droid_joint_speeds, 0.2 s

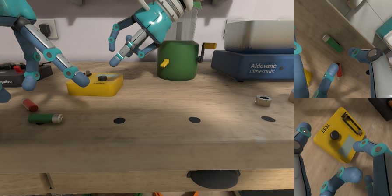R joints 92 36 -79 82 116 -43 59, 526 55 959, 7 71 -70, 100 -9 0, 121, tips 0 -68 123, 30 0 123, 0 66 123, 17 0 79. L joints 79 57 -59 125 -84 96 -96, 360 176 941, 0 -1 -100, -100 2 0, 26, tips 0 20 123, 93 0 112, 0 -20 123, -91 0 113. Torso joints 378. Head 0 23. Camera 170 0 1005, 92 0 -39, 0 -100 0

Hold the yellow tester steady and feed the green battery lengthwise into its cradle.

[-0.08, -0.18, -0.04, -0.12, -0.09, 0.09, -0.02, 0.05, 0.000, 0.000, 0.000, 0.000, 0.000, 0.000, 0.000, 0.000, 0.000, 0.000, 0.000, 0.000, -0.09, -0.10, -0.11, -0.09, -0.19, -0.07, -0.04, 0.79, 0.000, 0.000, 0.000, 0.000, 0.000, 0.000, 0.000, 0.000, 0.000, 0.000, 0.000, 0.000, 0.000, 0.00, 0.00]
